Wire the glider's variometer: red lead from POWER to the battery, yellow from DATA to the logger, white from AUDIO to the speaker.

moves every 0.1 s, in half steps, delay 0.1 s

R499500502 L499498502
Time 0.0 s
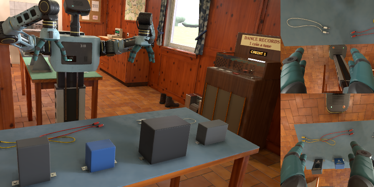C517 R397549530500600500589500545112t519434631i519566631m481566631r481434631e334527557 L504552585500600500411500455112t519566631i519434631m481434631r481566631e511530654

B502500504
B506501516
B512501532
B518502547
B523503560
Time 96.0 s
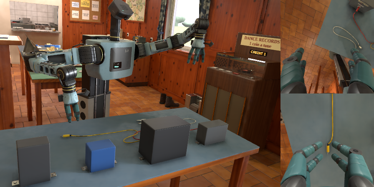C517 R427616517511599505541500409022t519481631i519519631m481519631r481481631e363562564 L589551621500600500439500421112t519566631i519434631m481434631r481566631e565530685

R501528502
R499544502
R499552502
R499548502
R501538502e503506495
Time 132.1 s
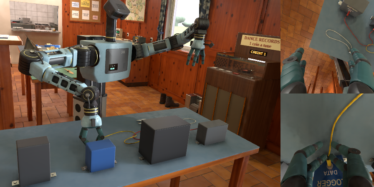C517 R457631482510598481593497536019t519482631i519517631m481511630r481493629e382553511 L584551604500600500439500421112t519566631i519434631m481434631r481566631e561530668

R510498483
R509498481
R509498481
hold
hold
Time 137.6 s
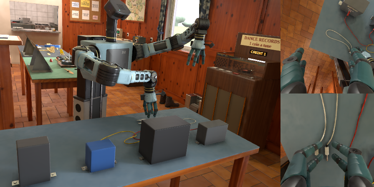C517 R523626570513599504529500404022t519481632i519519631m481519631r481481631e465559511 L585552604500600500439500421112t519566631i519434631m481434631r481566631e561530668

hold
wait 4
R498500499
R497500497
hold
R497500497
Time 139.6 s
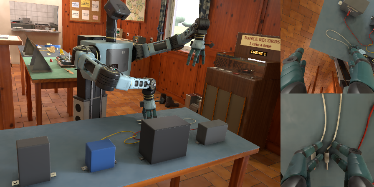C517 R523636570514599504530500405021t519481631i519519631m481519631r481481631e466564513 L585552604500600500439500421112t519566631i519434631m481434631r481566631e561531668

hold
hold
hold
Rt500506500i500494500m500494500r500505500
hold
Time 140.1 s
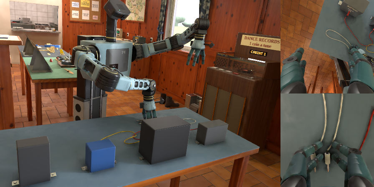C517 R523637571514599504530500405021t519481631i519519631m481519631r481481631e466565513 L585552604500600500439500421112t519566631i519434631m481434631r481566631e561531668

Rt500506500i500494500r500506500
Rt500506500i500494500m500494500r500506500
Rt500506500i500494500m500494500r500506500
Rt500506500i500494500m500499500r500501500
Rt500506499i500493499
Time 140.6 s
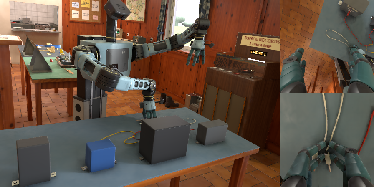C517 R523636571514599505530500405002t519491632i519510632m481513632r481486632e466565513 L585552604500600500439500421112t519566631i519434631m481434631r481566631e561531668

Rt500506499i500493499
Rt500506499i500493499
Ri500493499
Rt500504498i500492496m500493498r500507498
Rt500508496i500486493m500487495r500513495
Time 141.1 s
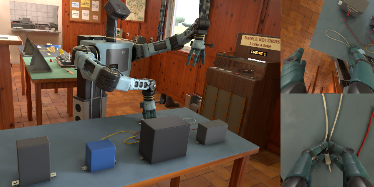C517 R523637571514599505530500405000t519495632i519508633m481513632r481485632e466565513 L585552604500600500439500421112t519566631i519434631m481434631r481566631e561531668

Rt500511495i500483491m500484494r500517494
Rm500485494
Rt500510495r500516494
hold
hold
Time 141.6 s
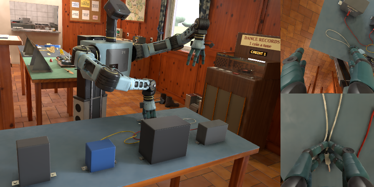C517 R523637571514599505530500405000t519496632i519507632m481511631r481486631e466565513 L585552604500600500439500421112t519566631i519434631m481434631r481566631e561531668

hold
hold
hold
R498496499t500509496i500485493m500487495r500514495
R498490499t500508496m500488495
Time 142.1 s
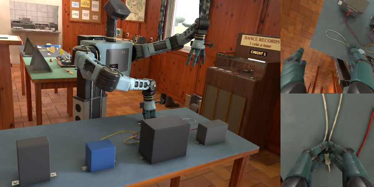C517 R523637571514599505530500405000t519496631i519507632m481511631r481486631e466565513 L585552604500600500439500421112t519566631i519434631m481434631r481566631e561531668

R498478499i500486493m500489495r500513495e501482498
R498466499i500487494m500489496
R498460501t500507497r500512496
R498460501m500490496
R496472501r500511496
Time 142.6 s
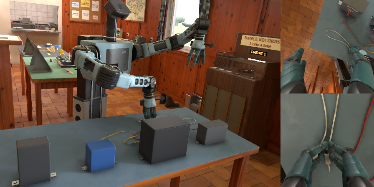C517 R523632571514599505530500405000t519496632i519507632m481512632r481486632e466562512 L585552604500600500439500421112t519566631i519434631m481434631r481566631e561530668

hold
Ri500488495
hold
hold
R493490490500490500500i500488494
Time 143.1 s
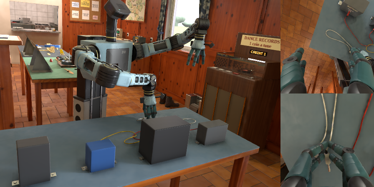C517 R523629571514599504530500405000t519496632i519507633m481512632r481486632e466561512 L585552604500600500439500421112t519566631i519434631m481434631r481566631e561530668

R489482476500478500500
R482472459500462500500
R478466444500450500500
R472462431500440500500
R468464420501432502500
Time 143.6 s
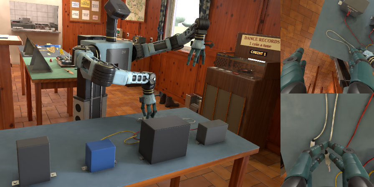C517 R520624563513599508552500415000t519496632i519507632m481512632r481486632e459557507 L585552604500600500439500421112t519566631i519434631m481434631r481566631e561530668

R467470414501428502500
R465478408501424502500
R465486406501424502500e434484473
R464494404501424502500
R465496406501424502500
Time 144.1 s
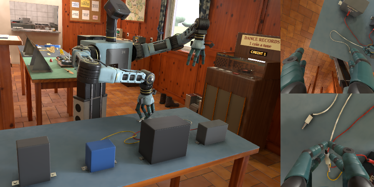C517 R514620545507599513587501450000t519496632i519507632m481512632r481486632e445554500 L585552604500600500439500421112t519566631i519434631m481434631r481566631e561530668

R465498406501422502500
R465498406501422502500
R467500406501422502500
R468506405499424502500
R473514408499426502500
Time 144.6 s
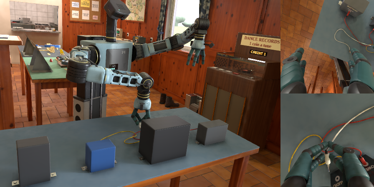C517 R508620529499599515600501495000t519496632i519507632m481512632r481486632e437554498 L585552603500600500439500421112t519566631i519434631m481434631r481566631e561530668

R481526420498434501500e496500499
R489534434498446501500e509506502
R499538452498464501500
R503536468
R504526484
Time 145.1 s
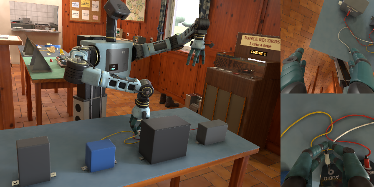C517 R506626514493599513594502534000t519496632i519507632m481512632r481486632e435555498 L585552603500600500439500421112t519566631i519434631m481434631r481566631e561530668

R502514493
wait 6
R499498502
hold
hold
R501500498502498499500t500513493i500479489m500481491r500520491
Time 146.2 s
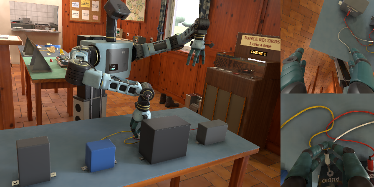C517 R507628513493599513594502535000t519496632i519507632m481512632r481486632e436556498 L585552603500600500439500421112t519566631i519434631m481434631r481566631e561530668

R502500493504494501500t500521487i500467478m500469481r500532481
R504500491t500526482i500460469m500462473r500539473
R504500491m500462472r500539472
R504500493m500462473
R502500493
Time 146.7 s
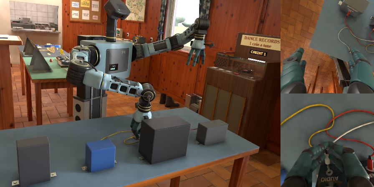C517 R507628511492599515593502537000t519497630i519506632m481511631r481488631e437556498 L585552603500600500439500421112t519566631i519434631m481434631r481566631e561530668

R502498493t500522485i500464472m500465476r500536476
R502498493t500516490i500471481m500472484r500528484
R502498493t500510494i500480488m500481490r500520490
R504500491t500503498i500490495m500490496r500510496
R504500491t500501499i500495497m500494498r500506498
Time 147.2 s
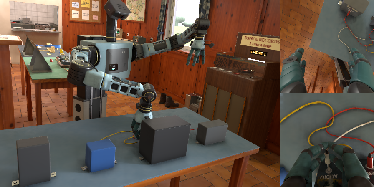C517 R508628510492599515593502537000t519496630i519506632m481511631r481487631e438557498 L585552604500600500439500421112t519566631i519434631m481434631r481566631e561530668

Rt500501499i500496497
R501498496
hold
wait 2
Rr500509497
Rt500503499i500494498m500485494r500515494
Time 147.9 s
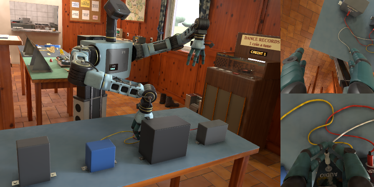C517 R509628509492599515593502537000t519494630i519507631m481512632r481487632e438557499 L585552604500600500439500421112t519566631i519434631m481434631r481566631e561530668

hold
Rt500504499i500493498r500514494
Rm500486494
hold
Rt500504499i500492497
Rt500503499i500493497
Ri500494497
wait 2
R499500498
R500500494502498499500
R502500491
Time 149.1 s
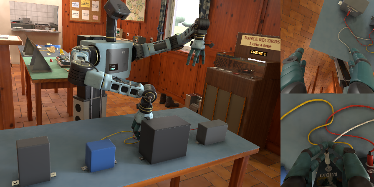C517 R509628509492599515593502537000t519495631i519507632m481512632r481487632e438557499 L585552604500600500439500421112t519566631i519434631m481434631r481566631e561530668

R503498489
R505498488
R505500488500500500500
R504500491
hold
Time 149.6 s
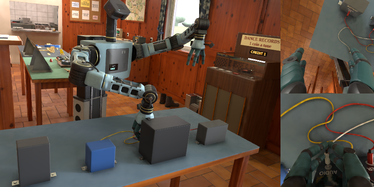C517 R510628507492598516592502538000t519495631i519507632m481512632r481487632e439557499 L585552604500600500439500421112t519566631i519434631m481434631r481566631e561530668

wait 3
R499500498t500502499i500497498m500493497r500507497
R498500501t500499500i500499500m500501500r500501500
Rt500498500i500502500m500502500r500498500
R497500503500498500500t500496500i500504500m500504500r500496500
R495500506495496497500t500489500i500510499m500509499r500491499
